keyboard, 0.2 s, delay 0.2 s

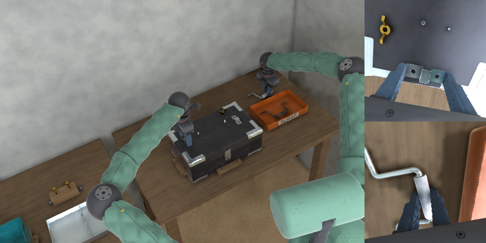R 276 1398 1554, 0 100 0, 63 0 -78, 17. L -139 1238 1135, 0 100 0, 45 0 -89, 59. Base. Camera 1413, -9 70 70, 99 12 0

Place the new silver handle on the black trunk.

R> r20 w1 x17 L> x10
